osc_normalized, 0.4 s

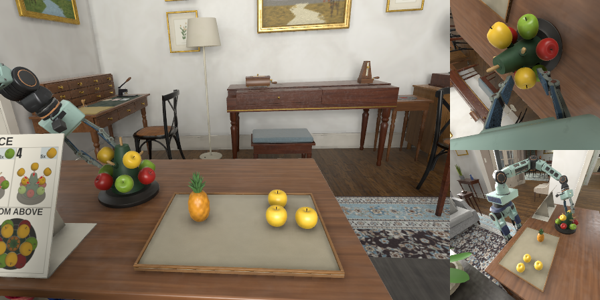R 677 136 143, 45 -39 -81, -62 52 -59, 62. Base. Camera -77 -361 417, 93 14 -33, 14 -99 -5

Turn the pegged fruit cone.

[-0.073, 0.067, 0.162, 0.069, 0.005, 0.056, 0.11, 0.000, 0.000, 0.000]
